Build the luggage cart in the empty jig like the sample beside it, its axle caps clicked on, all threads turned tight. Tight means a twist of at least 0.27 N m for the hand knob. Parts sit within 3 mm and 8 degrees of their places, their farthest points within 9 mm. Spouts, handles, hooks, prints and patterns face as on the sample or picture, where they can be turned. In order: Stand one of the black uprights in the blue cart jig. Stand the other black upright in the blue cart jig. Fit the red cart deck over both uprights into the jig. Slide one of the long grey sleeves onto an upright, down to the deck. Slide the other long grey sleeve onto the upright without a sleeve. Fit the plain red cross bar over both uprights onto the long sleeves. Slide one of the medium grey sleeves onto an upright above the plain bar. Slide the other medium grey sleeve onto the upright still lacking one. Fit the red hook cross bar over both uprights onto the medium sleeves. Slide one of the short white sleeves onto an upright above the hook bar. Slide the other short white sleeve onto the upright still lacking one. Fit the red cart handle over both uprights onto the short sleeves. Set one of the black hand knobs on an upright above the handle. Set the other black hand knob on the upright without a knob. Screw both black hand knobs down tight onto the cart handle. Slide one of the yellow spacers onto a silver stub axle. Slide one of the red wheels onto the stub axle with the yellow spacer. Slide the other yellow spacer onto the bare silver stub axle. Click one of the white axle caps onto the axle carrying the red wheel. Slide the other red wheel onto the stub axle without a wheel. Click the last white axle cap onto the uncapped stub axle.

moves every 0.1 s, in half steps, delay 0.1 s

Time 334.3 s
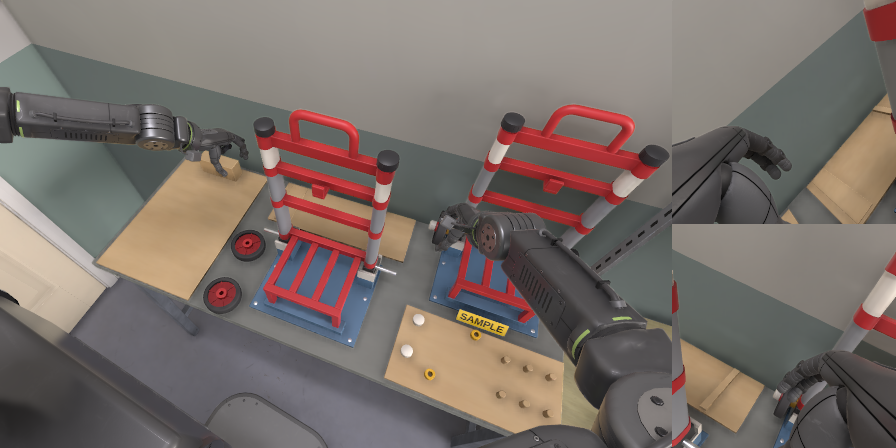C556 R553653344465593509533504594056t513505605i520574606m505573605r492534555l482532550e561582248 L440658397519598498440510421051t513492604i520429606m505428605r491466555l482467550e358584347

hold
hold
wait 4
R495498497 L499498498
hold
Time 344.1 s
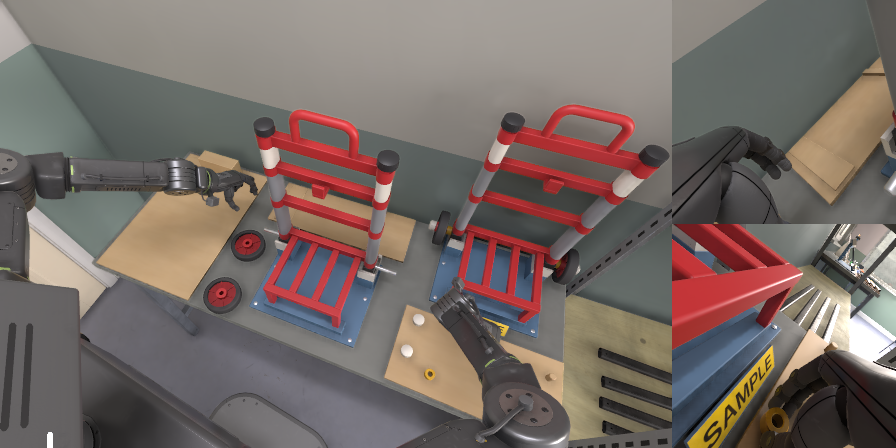C556 R585719315505599513595499467016t512523604i520551605m506552605r492534553l482533548e558631255 L439692397519598499440511421051t513492604i520429606m505428605r491466555l482467550e357618347

R498454501501500504500r500500498e508472490
R494452502504500509500t501510498i499495499m499495499r500500498l500500498
R489454505508500516500r500500498l500500498
R480462509513498526500r500500498
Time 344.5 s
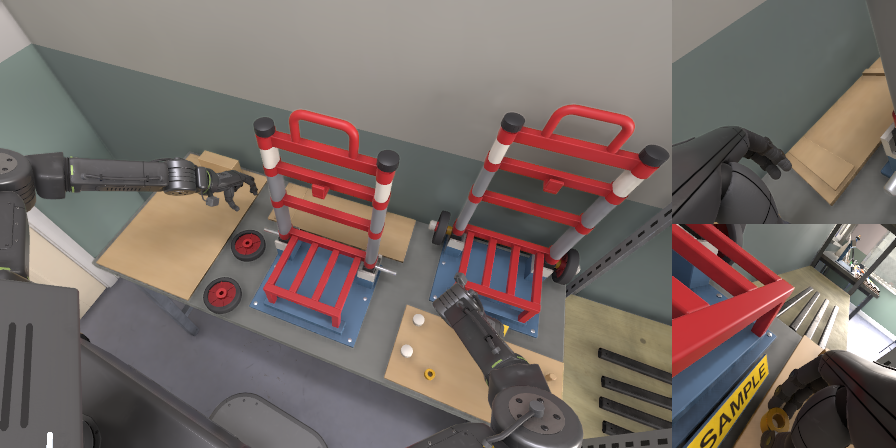C556 R585713315504599514595501467016t512523604i521551605m505552605r492534551l483533546e559627254 L439692397519598499440511421051t513492604i520429606m505428605r491466555l482467550e357618347

R474466513517496533500m500495498r500500498l500500498
R469472516518496539500
R468474519521496542500
R466480519522496544500i498494498r499501499l500501499
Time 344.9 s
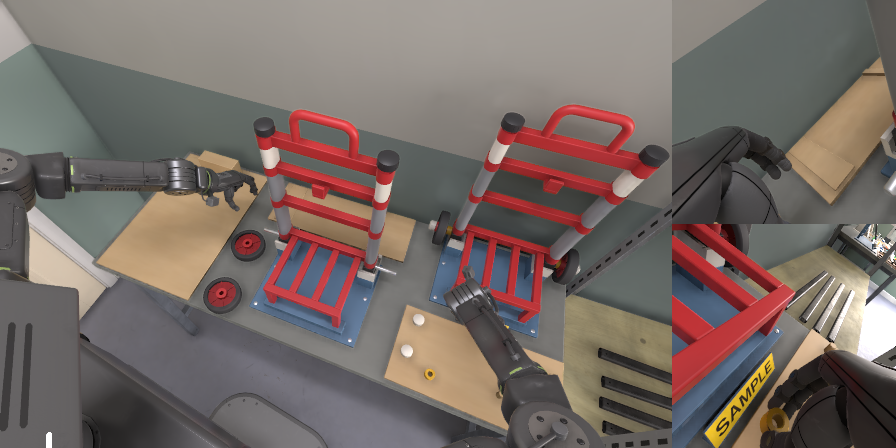C556 R580707318485596523593522470016t512523604i521551606m505552606r492534549l482533544e561624247 L439692397519598499440511421051t513492604i520429606m505428605r491466555l482467550e357618347

R464484520524496545500
R464488520524496545500t502512497i499493498
R462490520524496545500t502513496m500494497r500501499l500501499e503506487
R462492520524496543500t502515496i499492497m500493497
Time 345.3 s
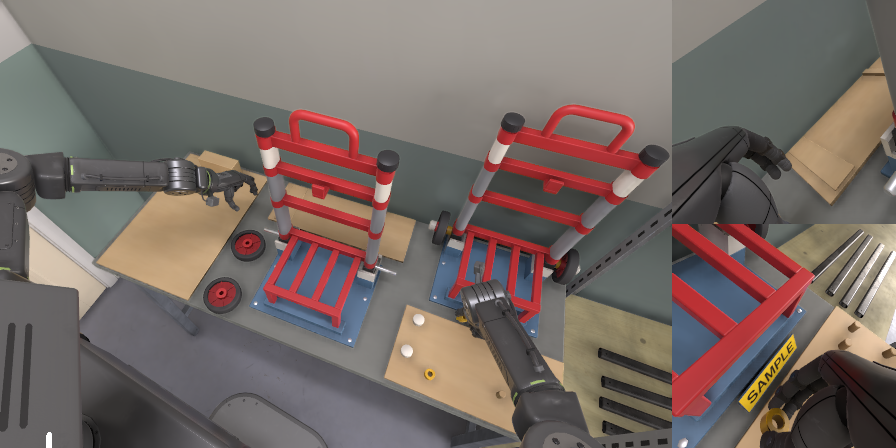C556 R574705321464588533586544475016t512523604i520551606m505552606r491535548l482534543e562624244 L439692397519598499440511421051t513492604i520429606m505428605r491466555l482467550e357618347

R461494523524496543500r500501499
R460498521524496543500
R461502523522496544500r500501500
R459504523524496545500
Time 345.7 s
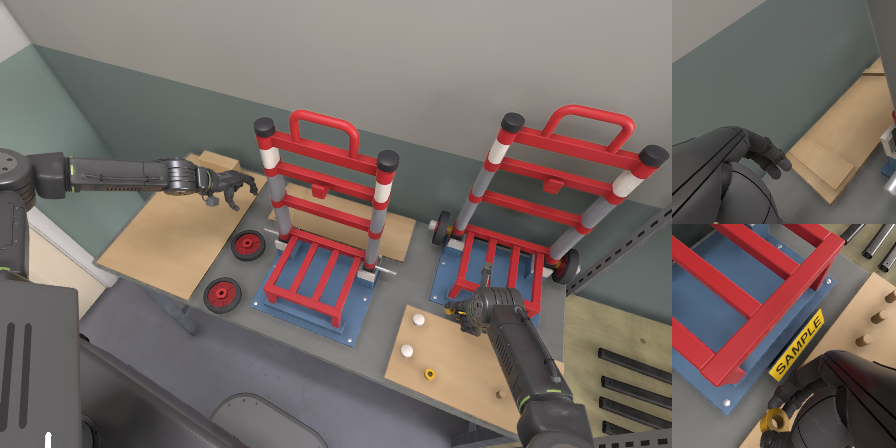C556 R567704326442569543571569485016t512523604i520550605m505552605r491536547l482535542e562627241 L439692397519598499440511421051t513492604i520429606m505428605r491466555l482467550e357618347

R460504527524496545500
R460506527524496543500t502513497i498493498m500494498
R461506531524496543500t502512497i498494498m500495498
R461508533526494543500t502510497i499495498
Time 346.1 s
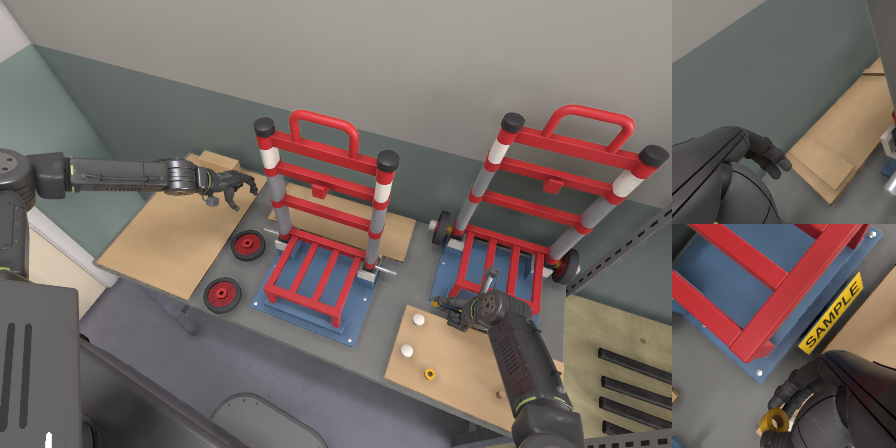C556 R561704330428550548554584495016t512523604i520550606m506552605r492536547l482535542e561632242 L439692397519598499440511421051t513493604i520429606m505428605r491466555l482467550e357618347

R460510537526494543500t502512497i499494498
R461510541526494543500t502513496i499493497m499494497
R462512543526494543500t502515496i499492498m499493497
R464512543525496539500
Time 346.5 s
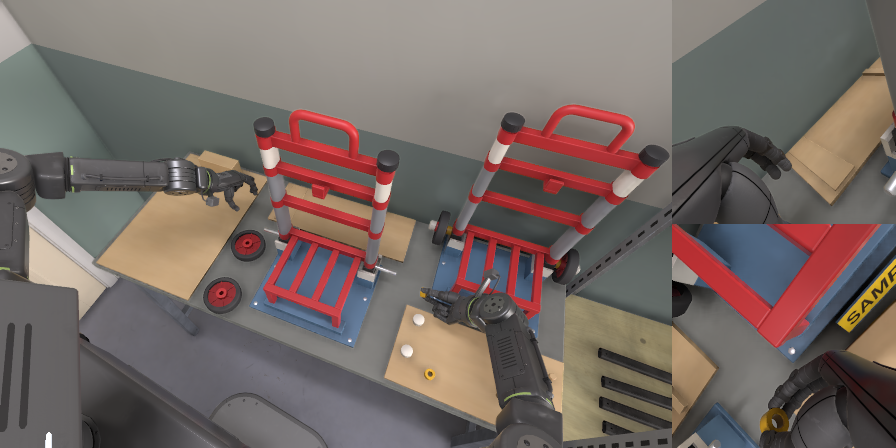C556 R553705337416521550530595510016t513523604i520551605m505552605r492536547l482535542e556644248 L439692397519598499440511421051t513492604i520429606m505428605r491466555l482467550e357618347

R465512540524496535500
R464510536520496530500t501514496i498492497
R464508530514496523500t501512497i498493498m500495498
R465504524510498516500t501511497i498494498
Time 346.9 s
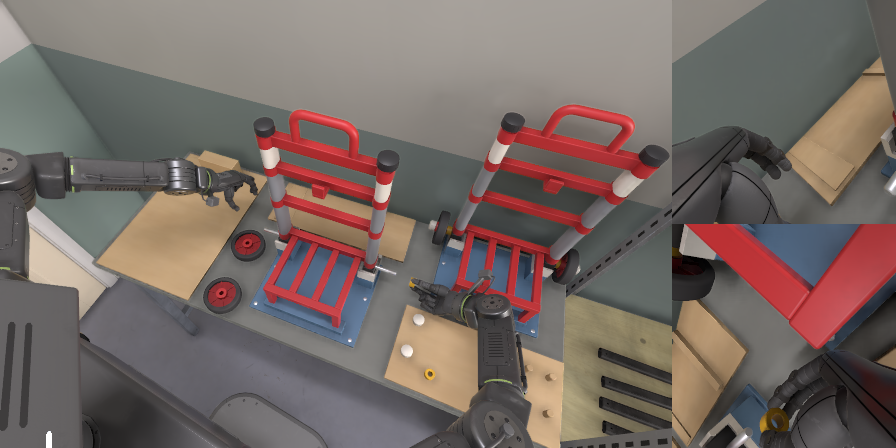C556 R548706344413498549511597523016t513523604i520550606m505552605r492536547l482535542e549652257 L439692397519598499440511421051t513493604i520429606m505428605r491466555l482467550e357618347

R467502517t501510497m500496498
R474498511
R483498505i499494498
hold
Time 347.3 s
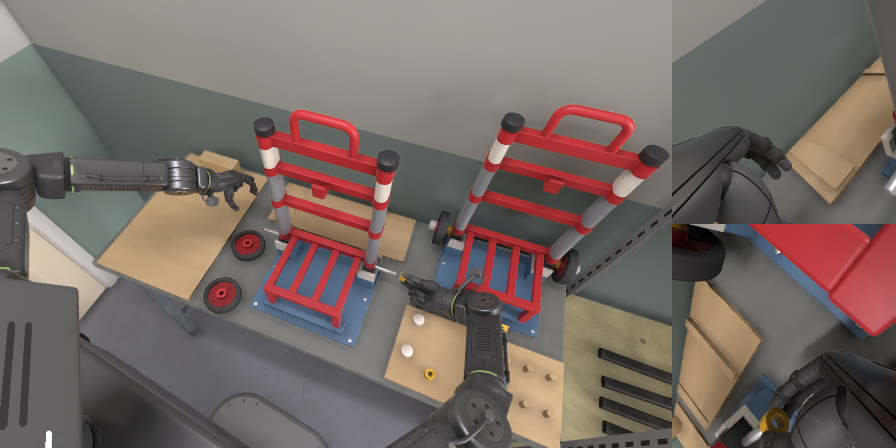C556 R543706347413492548506596526016t513522604i520551606m505552605r492536547l482535542e548654258 L439692397519598499440511421051t513493604i520429606m505428605r491466555l482467550e357618347

hold
hold
hold
R496498499500504500500
R492500500501506502500
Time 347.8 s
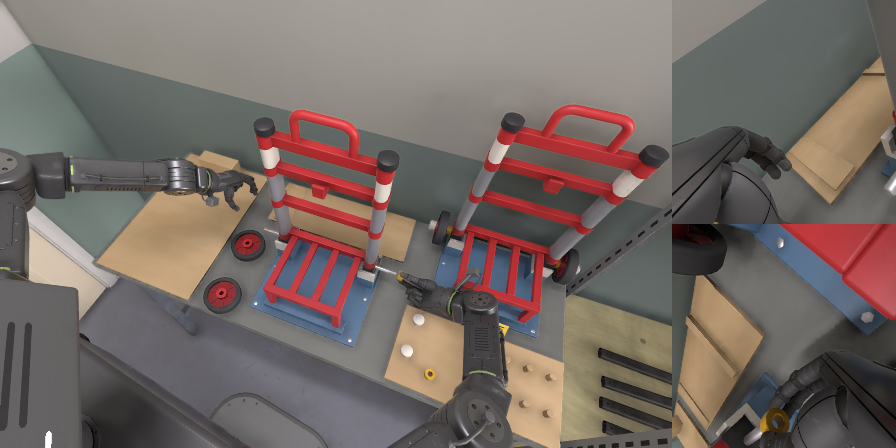C556 R542706347413492549506596526016t513522604i520551606m505552605r492536547l482535542e548654258 L439692397519598499440511421051t513492604i520429606m505428605r491466555l482467550e357618347

R486500504501506502500e499512488
R485500504e494514493
R481498507500502500500
R479498506
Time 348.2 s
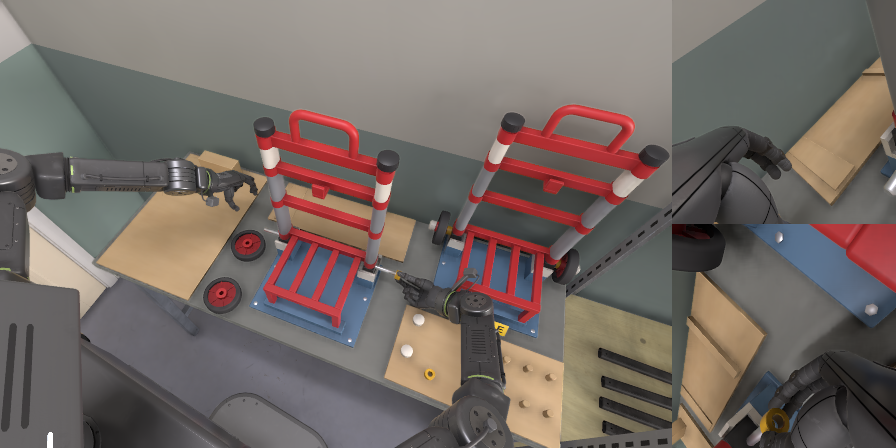C556 R540707348414491551506596526016t513523604i520551606m505552605r492536547l482535542e548656256 L439692397519598499440511421051t513493604i520429606m505428605r491466555l482467550e357618347

R475498507
R473498507
R468498511
R462498512
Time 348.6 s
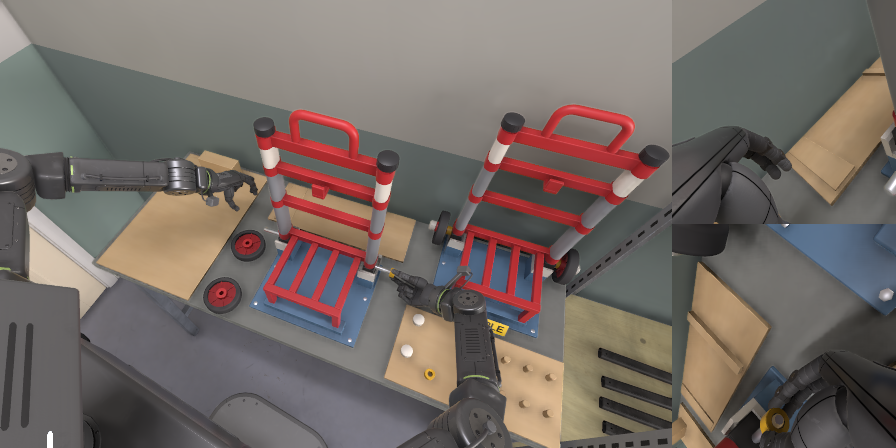C556 R536707350415492551506596526016t513523604i520551606m505552605r492536547l482535542e548656256 L439692397519598499440511421051t513492604i520429606m505428605r491466555l482467550e357618347

R464498512
R471498510
hold
hold
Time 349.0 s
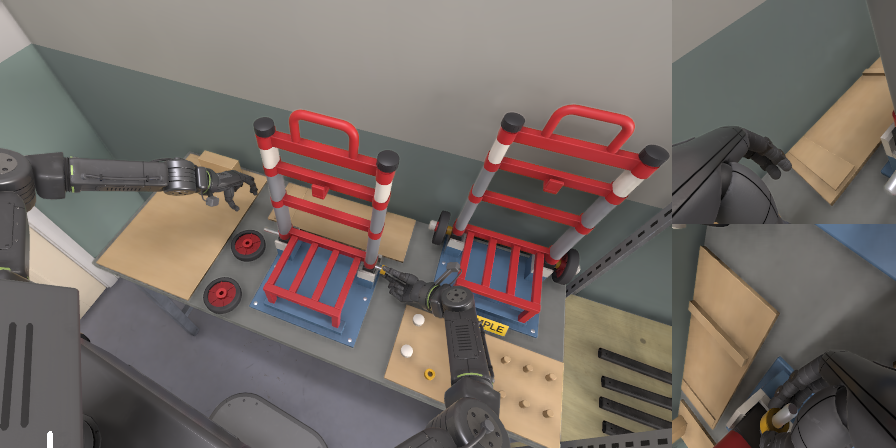C556 R532707351414492551506596526016t513523604i520551606m505552605r492536547l482535542e547656256 L439692397519598499440511421051t513493604i520429606m505428605r491466555l482467550e357618347

R498498499
hold
hold
R501498498t500505499i500497499m500498499
Rt500499500i500499500m500499500
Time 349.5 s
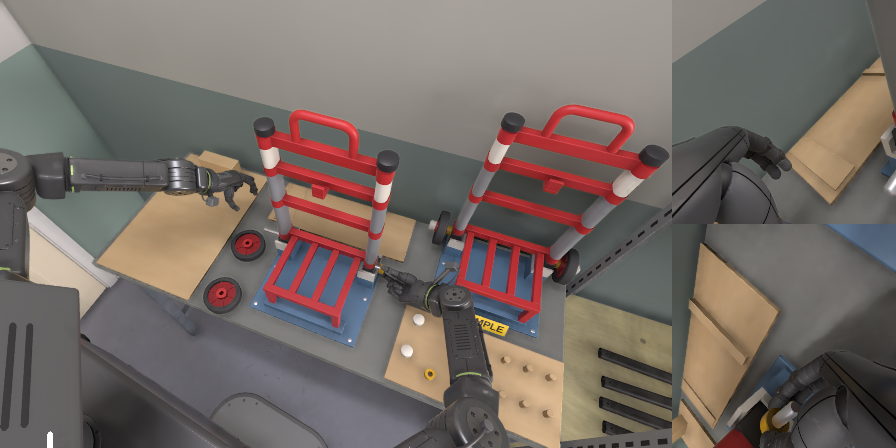C556 R531707352415492551506596526016t513523604i520551606m505552605r492536547l482535542e547657256 L439692397519598499440511421051t513493604i520429606m505428605r491466555l482467550e357618347

R503498497i500501500m500501500
Rt500499500i499502500m500502500
Rt500498500i500503500m500503500
R499498496t500497500i500503500m500503500
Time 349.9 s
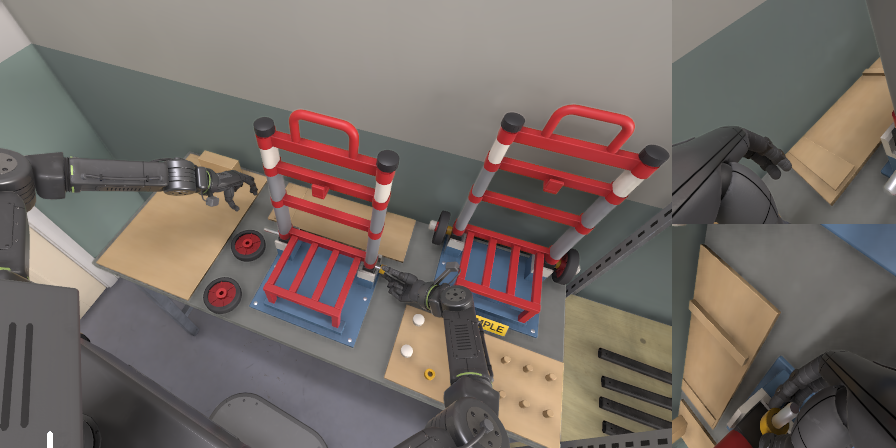C556 R532707352415492551506596526021t512520604i520553606m505554605r492536547l482535542e547657256 L439692397519598499440511421051t513493604i520429606m505428605r491466555l482467550e357618347

Rt500492500i500511500m500509500r500498502l500499502
Rt500494500i500510499r500498503l500499504
Rt500498500r500498505l500499503
Rr500500504l501499505
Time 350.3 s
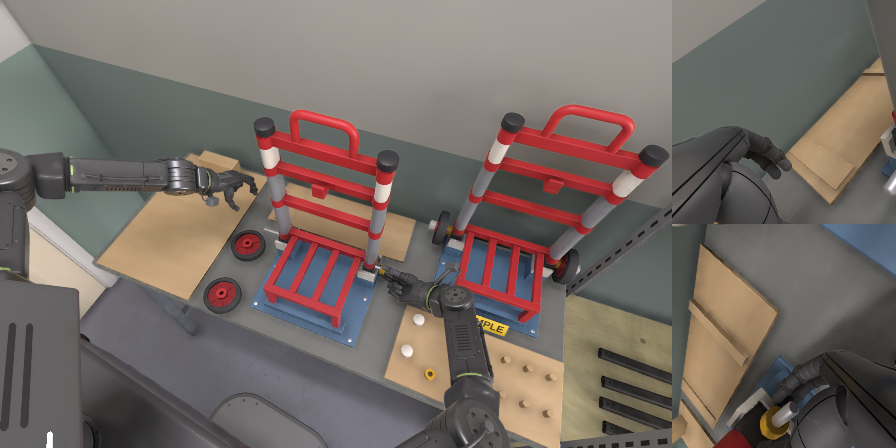C556 R531707351415492551506596526036t512514604i520563605m505563605r492534550l482534546e547657256 L439692397519598499440511421051t513493604i520429606m505428605r491466555l482467550e357618347

Rm500501500r500500503
hold
Rr500500502
R501498498t500498500i500501500m500502500l500500501
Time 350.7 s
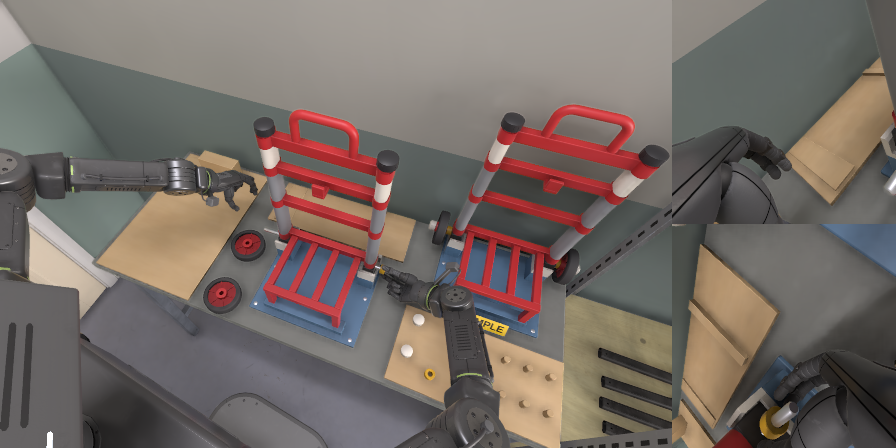C556 R531707351415492551506596526036t512515604i520564605m505564605r492534554l482533549e547657256 L439692397519598499440511421051t513492604i520429606m505428605r491466555l482467550e357618347

R511498493r500500502
R524498488498500499500m500501500
R542498481
R555496473497498497500
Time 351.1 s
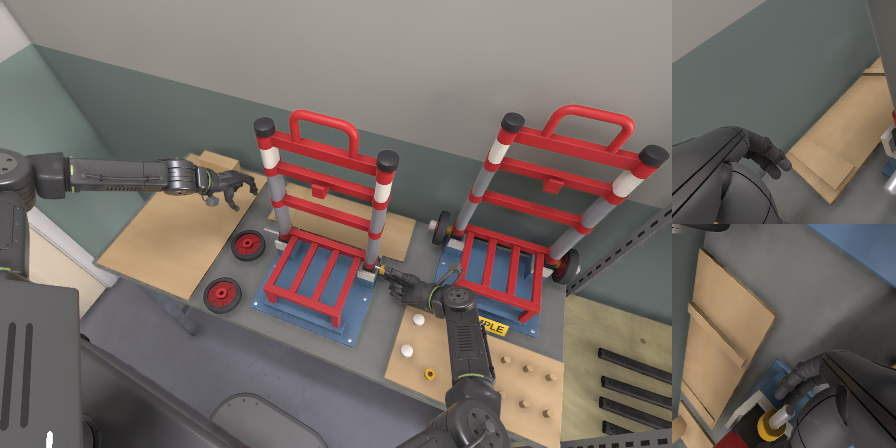C556 R534707350414492551506597525039t512514604i520565605m505565605r492534555l482533550e547656256 L439692397519598499440511421051t513492604i520429606m505428605r491466555l482467550e357618347

R561488465498496492500
R559478456501494487500
R536460449503492479500
R505446447505488472500
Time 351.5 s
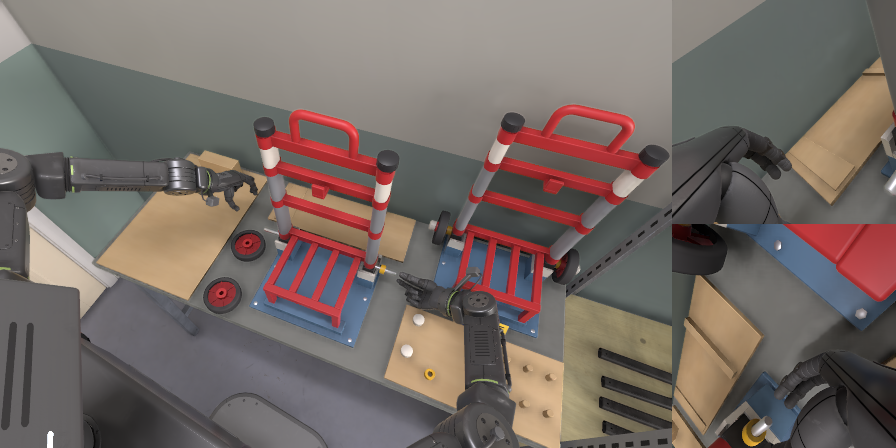C556 R544704344413498549511596525039t512514604i520565605m505565605r492534555l482533550e551653252 L439692397519598499440511421051t513493604i520429606m505428605r491466555l482467550e357618347

R467430447507484465500e551434420
R439422450508480461500e546426422
R420420457510478458500
R410426464512476458500
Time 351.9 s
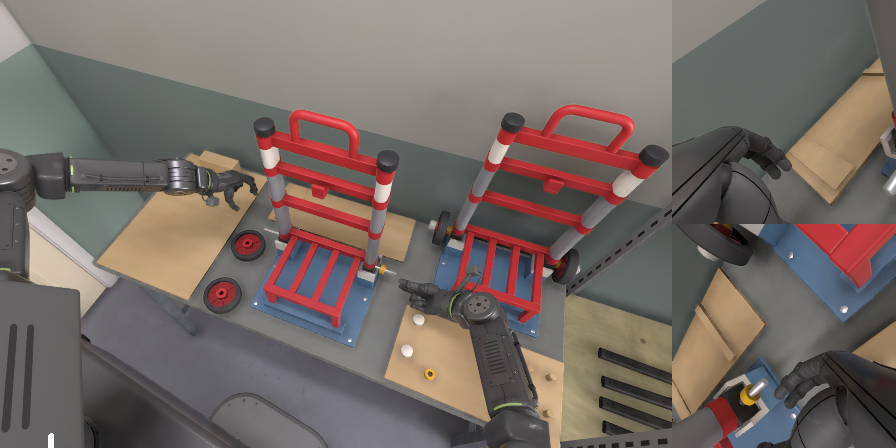C556 R537693336410515541529591530039t512514604i520565605m505565605r492534555l482533550e559642239 L439692397519598499440511421051t513492604i520429606m505428605r491466555l482467550e357618347

R407436475514474459500
R407446483515472461500
R409456493517470462500
R411462499517468462500
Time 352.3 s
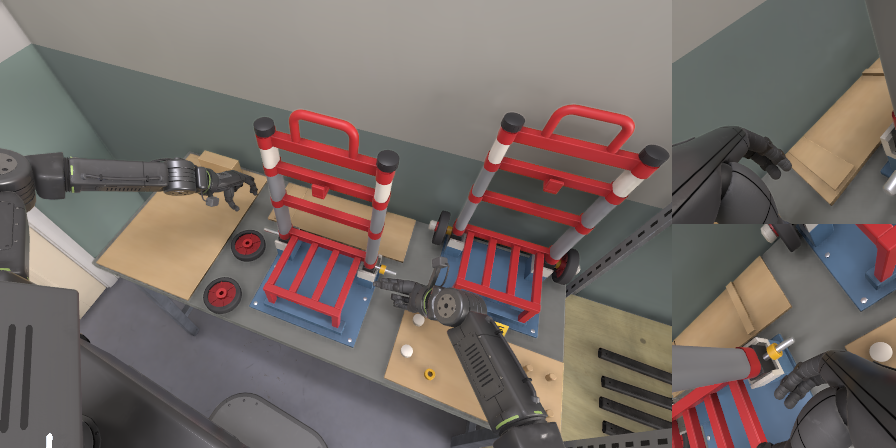C556 R522685333410533530543580542039t512514604i520565605m505565605r492534555l482533550e561635236 L439692397519598499440511421051t513493604i520429606m505428605r491466555l482467550e357618347

R410470505517466464500
R411476509517466464500
R412480513518466466500
R413484517518466466500e491494558
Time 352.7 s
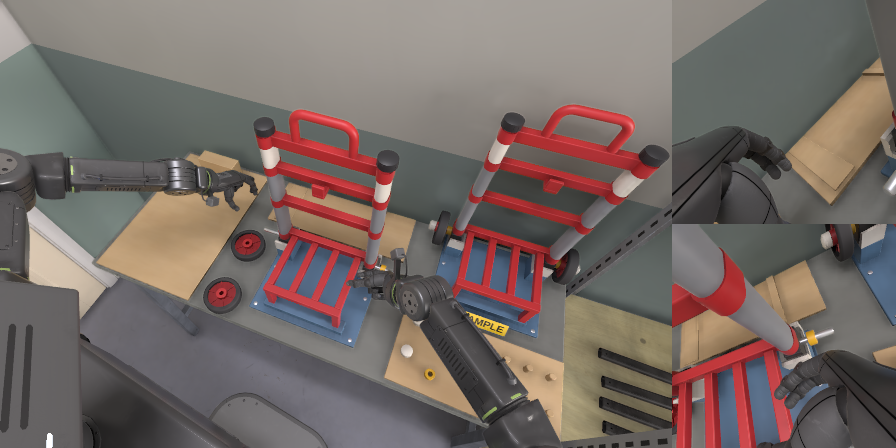C556 R508681334414548517549566558039t512514604i520565605m505565605r492534555l482533550e561633241 L439692397519598499440511421051t513492604i520429606m505428605r491466555l482467550e357618347

R414488519519466468500e486494566
R412492521519466468500
R412494521519466468500
R412496519519464468500
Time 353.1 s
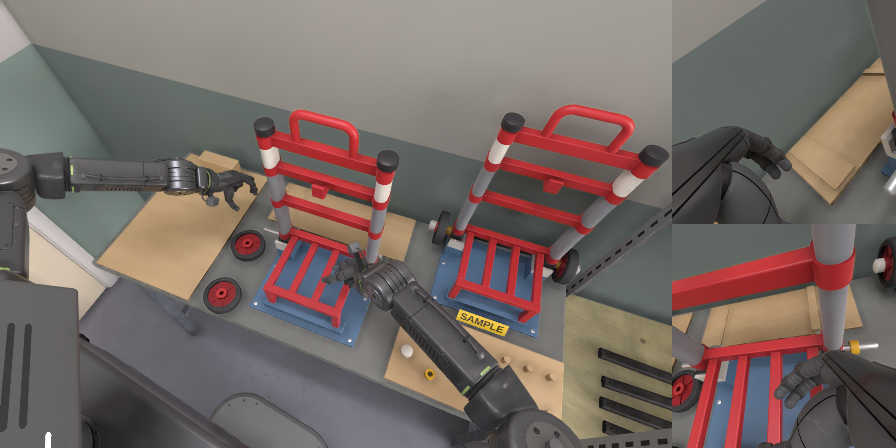C556 R496680336421560508547552571039t512514604i520565605m505565605r492534555l482533550e559633249 L439692397519598499440511421051t513493604i520429606m505428605r491466555l482467550e357618347

R410500520519464468500
R408504518519466468500
R403508517518466466500e456502586
R400512514518468466500e449502588
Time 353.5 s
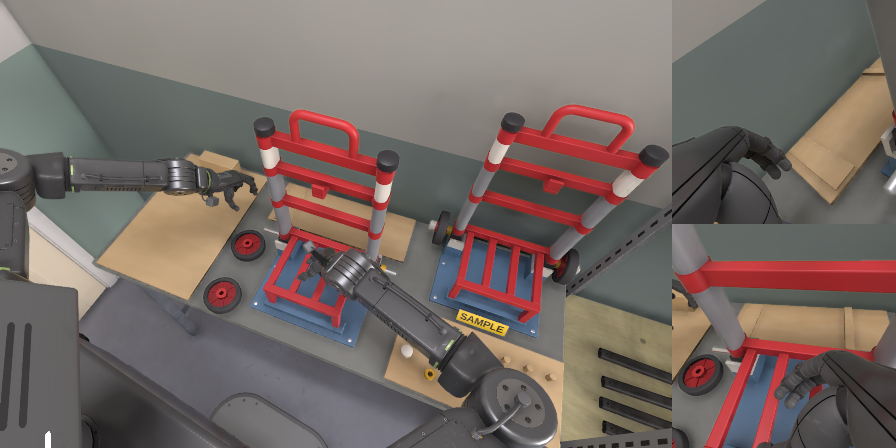C556 R482681339432573500540537584039t512514604i520565605m505565605r492534555l482533550e554634261 L439692397519598499440511421051t513492604i520429606m505428605r491466555l482467550e357618347

R395518511516468465500e440502592
R390524508516468465500e427508594
R386532507515470463500e417512594
R381538504517470462500e405512593
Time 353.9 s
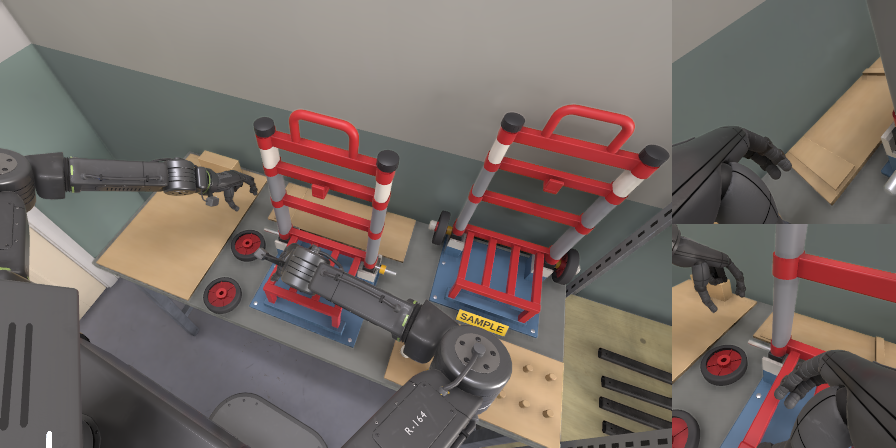C556 R464685342450587496528520594039t512514604i520565605m505565605r492534555l482533550e542635279 L439692397519598499440511421051t513493604i520429606m505428605r491466555l482467550e357618347

R374548500516472460500
R370556495515474461500
R372562494515476461500
R381564494514478465500
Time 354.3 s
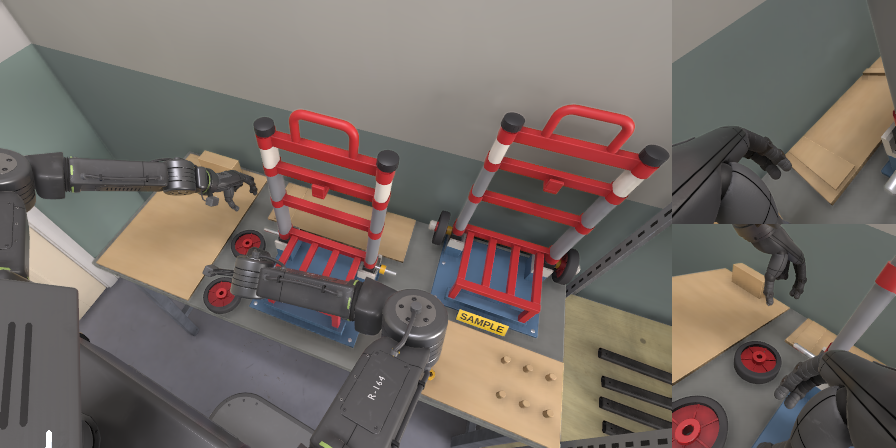C556 R444695342471596497516508598039t512513604i520565605m505565605r492534555l482533550e524638293 L439692397519598499440511421051t513493604i520429606m505428605r491466555l482467550e357618347

R399562494511482470500e386560530
R420558494508486477500e406576506
R447548493506492484500e435574490
R470538496e459556486
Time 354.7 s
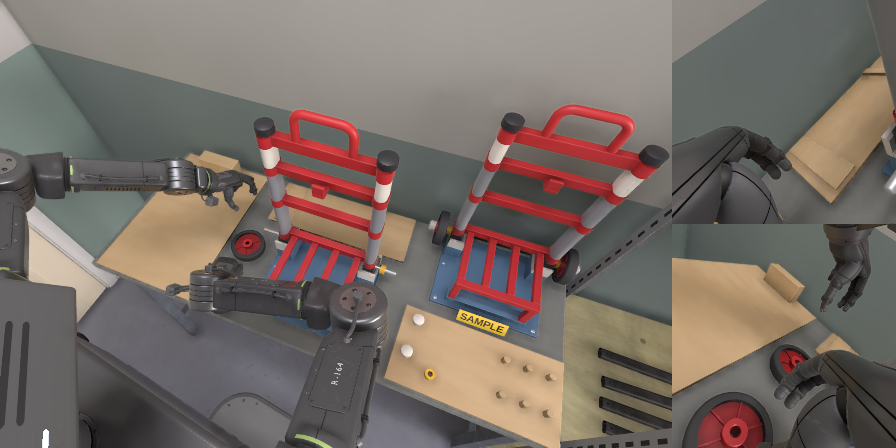C556 R430704342485599500508501600039t512513604i520565605m505565605r492534555l482533550e507648297 L439692397519598499440511421051t513492604i520429606m505428605r491466555l482467550e357618347

R487522497503498497500e480534489
R495512497
hold
hold
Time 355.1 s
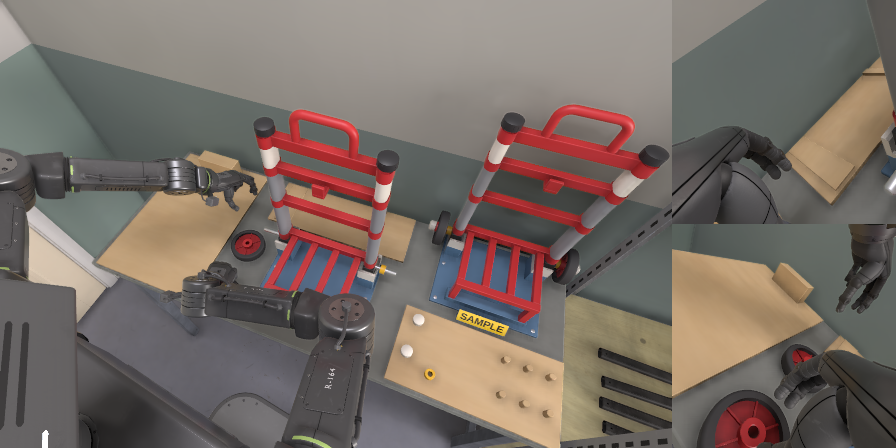C556 R428707342487599501507500600039t512513604i520565605m505565605r492534555l482533550e505652295 L439692397519598499440511421051t513492604i520429606m505428605r491466555l482467550e358618347

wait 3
R499506498
R497514497e494520491
R495526497e489536482
R495534497e487548474
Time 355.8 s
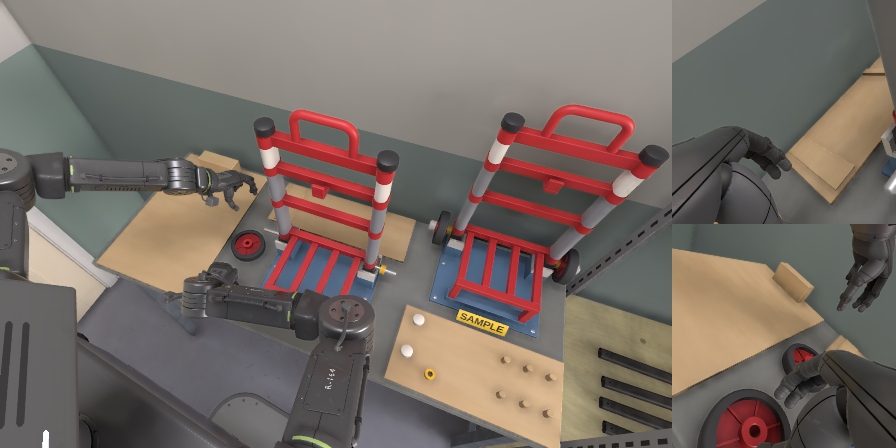C556 R428709341487599501507500600039t512513604i520565605m505565605r492534555l482533550e504655294 L439692397519598499440511421051t513493604i520429606m505428605r491466555l482467550e357618347

R497538497e487548474
R497536497500500500500e488542476
R498530499e488534478
R498522499e489528482
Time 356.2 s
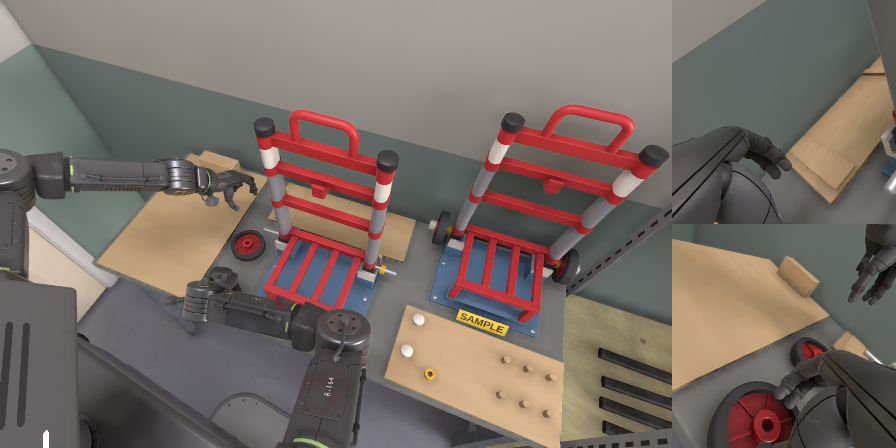C556 R427715341487599501507500600039t512513604i520565605m505565605r492534555l482533550e502662290 L439692397519598499440511421051t513492604i520429606m505428605r491466555l482467550e357618347

Re493518487
R499506496500500500500
hold
hold
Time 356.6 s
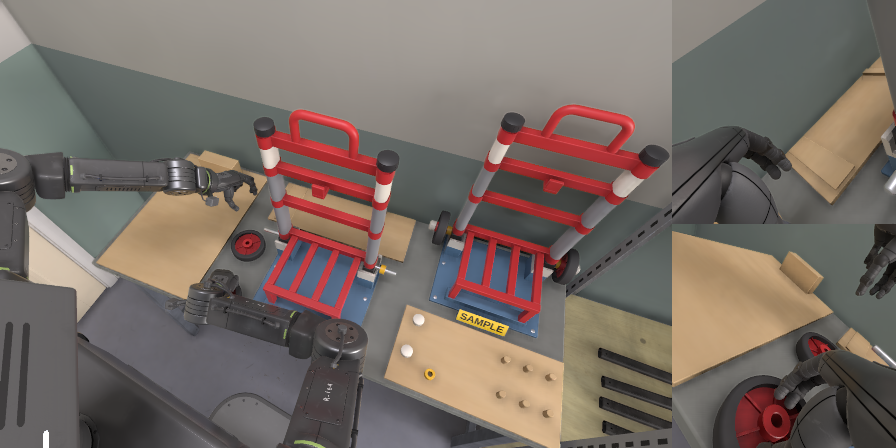C556 R427717341487599501507500600039t512513604i520565605m505565605r492534555l482533550e501664289 L439692397519598499440511421051t513493604i520429606m505428605r491466555l482467550e357618347

hold
Rt500503500i500498500m500497500
R499502498t500505500i500496500m500495500e496512493
Ri500496500m500495500e494518487
Rt500504500i500496500m500495500
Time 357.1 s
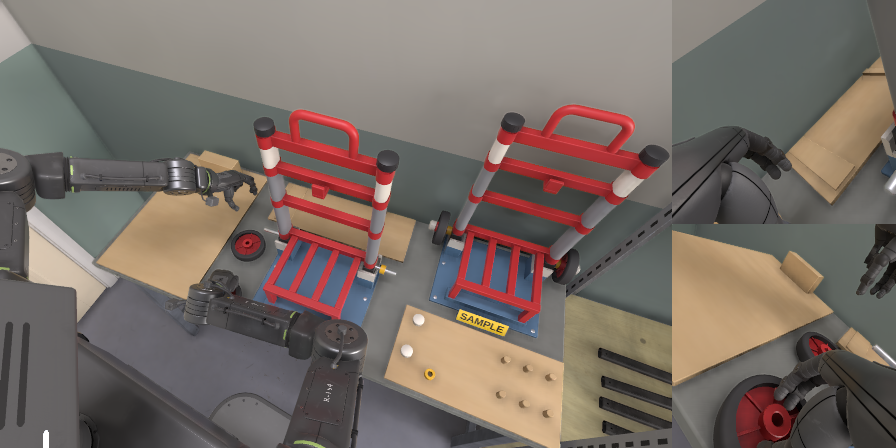C556 R427717341487599501507500600033t512517604i520562605m505562605r492534555l482533550e501665288 L439692397519598499440511421051t513493604i520429606m505428605r491466555l482467550e357618347

R501502498t500504500i500496500m500495500
Rt500504500i500496500m500495500
Rt500504500i500496500m500495500
Rt500499500i500496500m500495500
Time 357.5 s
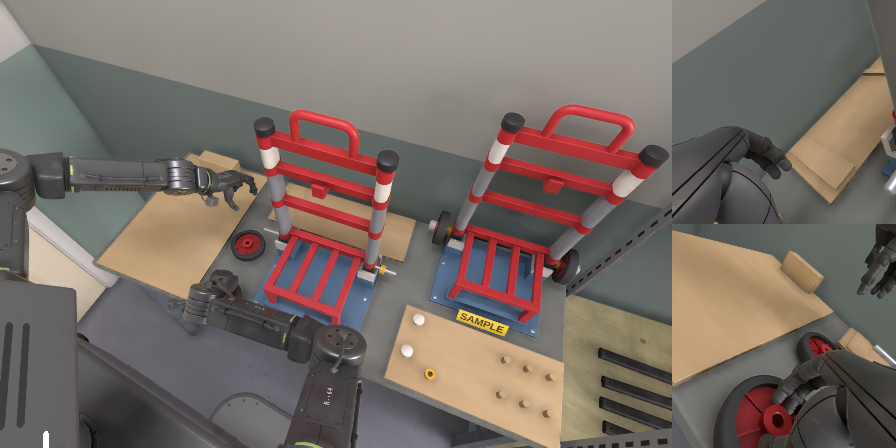C556 R427718341487599501507500600024t512520604i520557605m506556605r492534555l482533550e501666287 L439692397519598499440511421051t513492604i520429606m505428605r491466555l482467550e357618347

Ri500496500m500500501
Ri500496500m500501500
R501494498i500496500e496510493
R501482498t500503500i499500500m499500500e498510492
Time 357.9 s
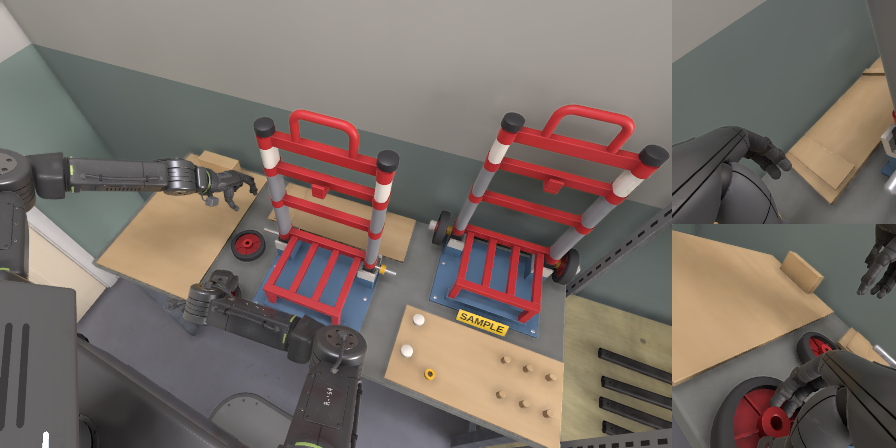C556 R427718341487599501507500600023t512518605i520553605m506554605r492534555l482533550e501667287 L439692397519598499440511421051t513493604i520429606m505428605r491466555l482467550e357618347

R504464499t501511498i499497499m500496499r500500499l500500499
R508446500499500504500t502519495i499493497m500492497r500500497l500500498
R522430505499502511500t502521494i499490497m500490497l501500498
R540414510498504523500t501515495i499492498m499492498r500500498l501500498e562466506
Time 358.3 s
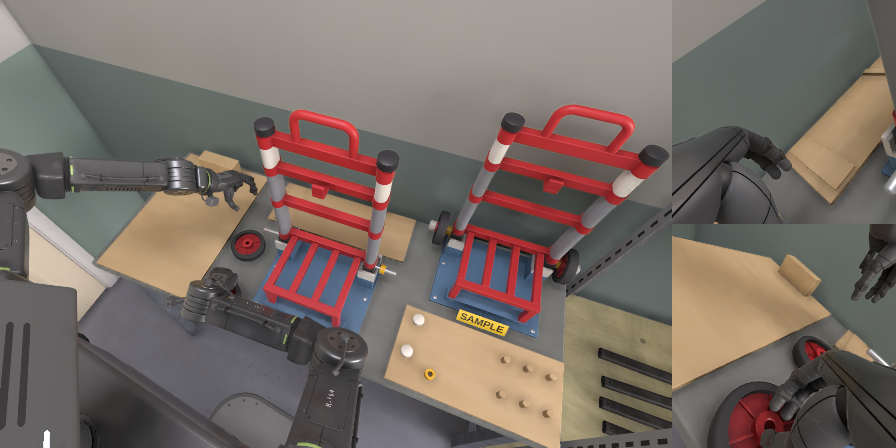C556 R427713341486599501507500600011t513527603i519550604m505551604r492534554l482533549e501667286 L439692397519598499440511421051t513493604i520429606m505428605r491466555l482467550e357618347

R560402517496508532500t499491504i501505503m500503503r500500502l500500502e589444510
R576394521492508541500t499492504i501501502m500501503r500500503e606438501
R588396518491510546500t499495503i501499501m501499502e609450482
R598404511492514548500t499502501i500495500
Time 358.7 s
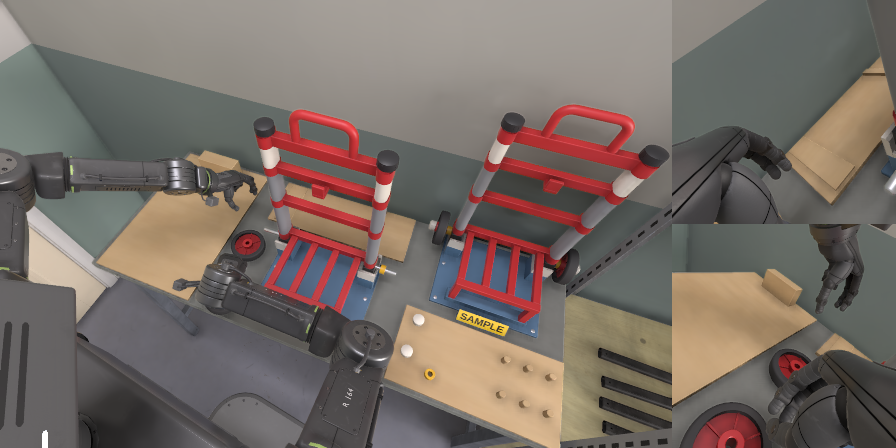C556 R434699344472596499510504599005t513531603i520549605m505548605r492534554l482533549e513660287 L439692397519598499440511421051t513492604i520429606m505428605r491466555l482467550e358618347

R610418500491518546500t500503501i500495500m500495500
R621436489491522544500t500504500i500496500
R628452477489524544500t500505500
R634464469488526542500t500504499i499498499m500498499
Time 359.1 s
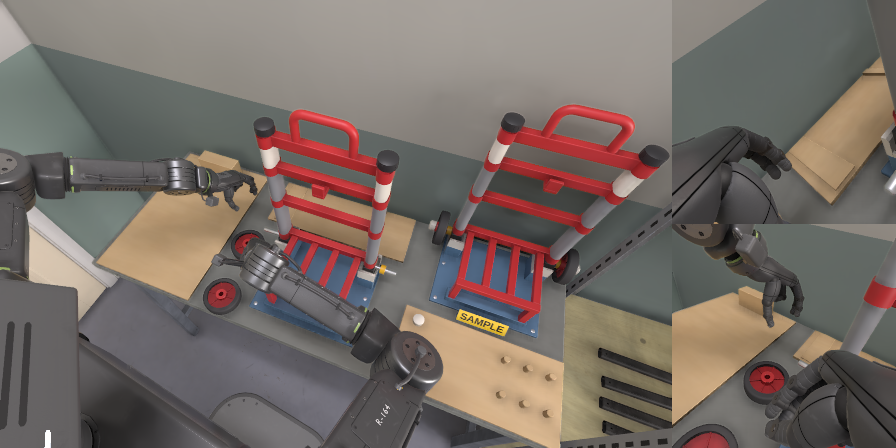C556 R453684345446584499518513598000t513533604i520543605m505542605r492534556l482533550e534657275 L439692397519598499440511421051t513492604i520429606m505428605r491466555l482467550e357618347

R637474462488528540500t501511496i498494498m499494497r500500498l500500498
R640482457489530538500t501512495i498493498m499493497l501500498
R641490453489532538500t500503499i500497499m500498499r500500497
R641496448489532536500l501500498
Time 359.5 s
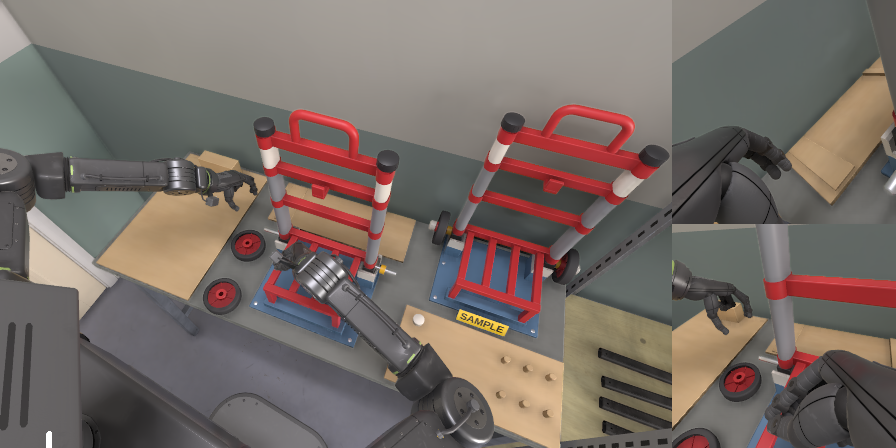C556 R471679340430571503527523593000t513536604i520542605m505541605r492534554l482533549e545657261 L439692397519598498440511421051t513492604i520429606m505428605r491466555l482467550e357618347

R643500448487532537500t501503499r500500498l500500498
R641504448486532535500r500500498
R643508452486532535500r500501498l500501499
R639512455487532537500
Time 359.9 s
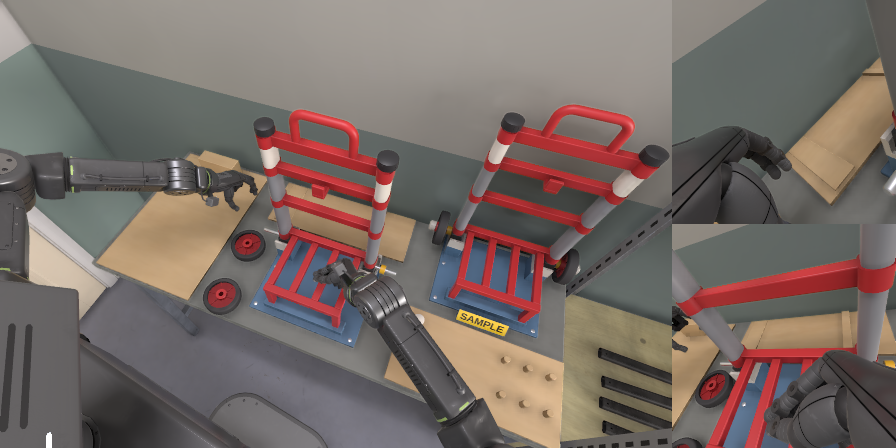C556 R497679332417554513538538584000t512534604i520539605m505541605r492534551l482533547e556651235 L439692397519598499440511421051t513493604i520429606m505428605r491466555l482467550e357618347

R637518462487530537500
R633524471487530538500t500505498i500501500
R627532481487528538500
R622538493486528541500
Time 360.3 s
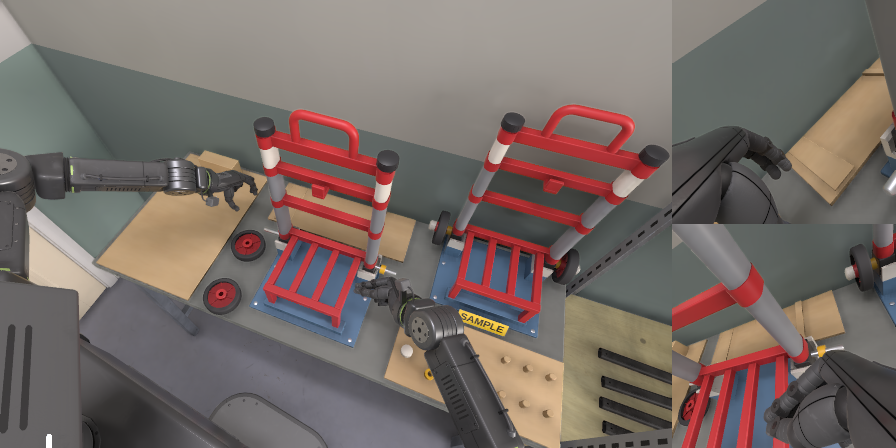C556 R518681327411538525543552574000t512534604i520539605m505541605r492535550l482534546e557647223 L439692397519598499440511421051t513493604i520429606m505428605r491466555l482467550e357618347

R611548506486526543500
R603558521486524543500
R591572538489522544500
R581582555489522544500
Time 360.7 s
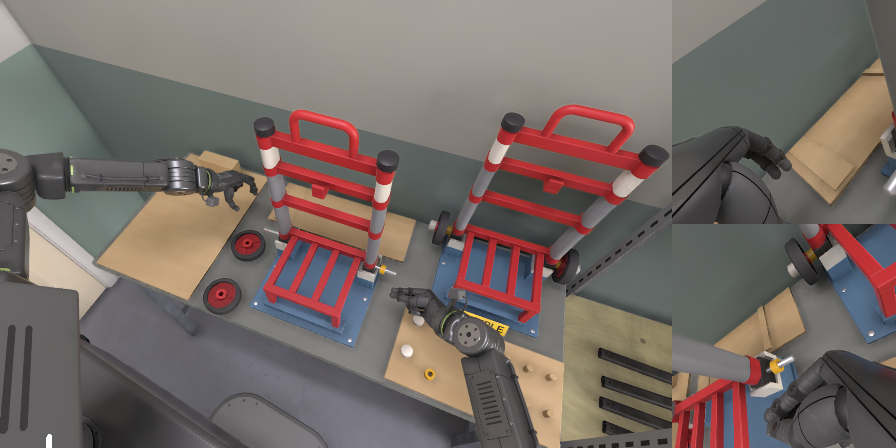C556 R535687328408521534539565565000t512534604i519539605m505541605r492535550l482534546e556650223 L439692397519598499440511421051t513493604i520429606m505428605r491466555l482467550e357618347

R566584563490520542500
R552578565491516537500t500504499
R532566558494514531500
R510550547494510524500
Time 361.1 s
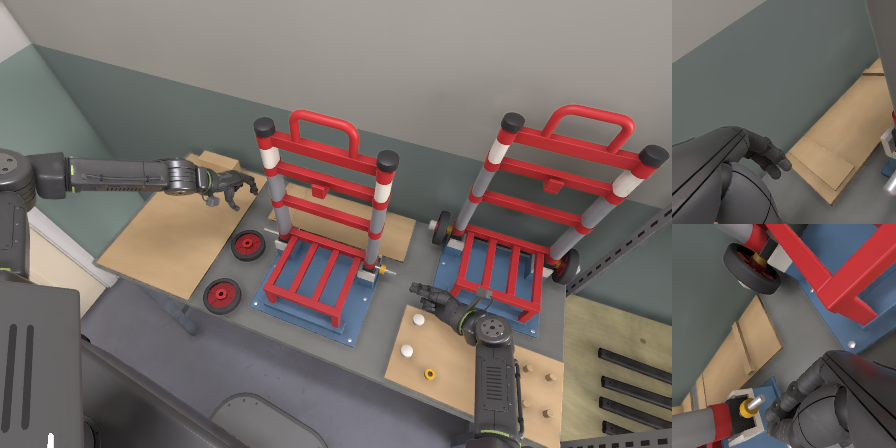C556 R548700337410501543529577557000t512534604i519539605m505541605r492535550l482534546e549661238 L439692397519598499440511421051t513492604i520429606m505428605r491466555l482467550e357618347

R491532537496506516500
R478516526
R477504516499502502500
R483500507
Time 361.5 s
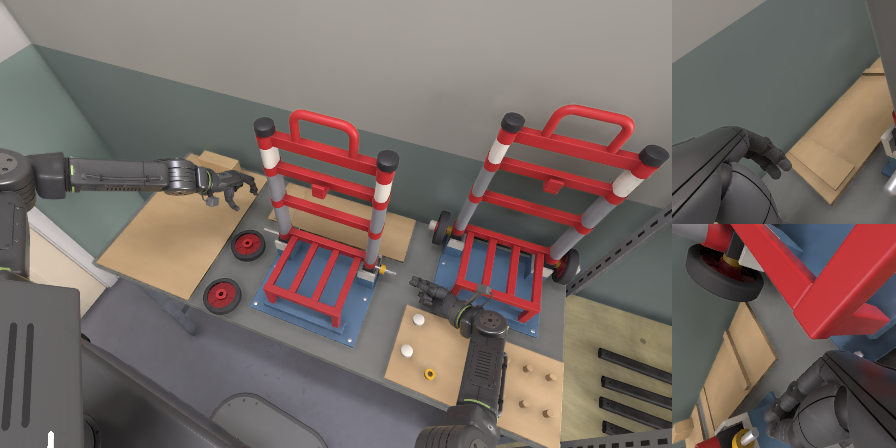C556 R548706344412492547522581554000t512534604i519539605m505541605r492535550l482534546e544664250 L439692397519598499440511421051t513492604i520429606m505428605r491466555l482467550e357618347

hold
hold
R498498499
hold
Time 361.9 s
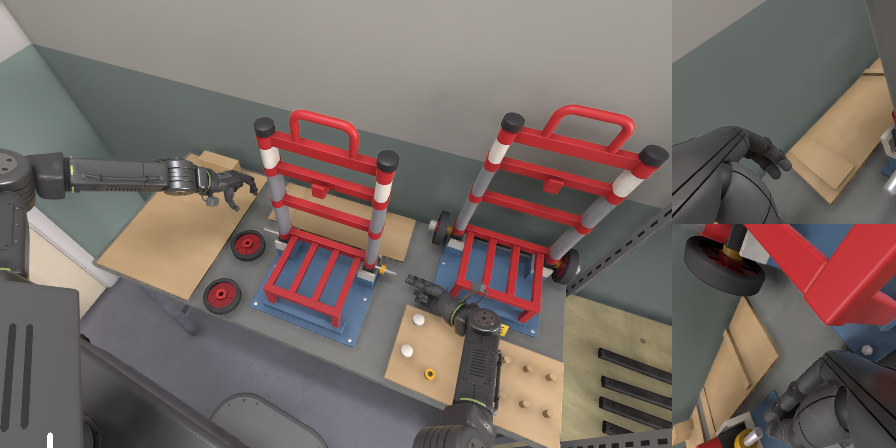C556 R546707345412492548522582554000t512534604i519539605m505541605r492535550l482534546e544665250 L439692397519598499440511421051t513492604i520429606m505428605r491466555l482467550e357618347

hold
Rt500498500i502509502m500505501r500500501l500500501
Rt500487500i503517502m501516501r500500502l500499502
R507498496t500480500i502523501m500519500l500499503
R516496490t500482500i500519499m500518500r500500502l500499503
R518490481501498496500
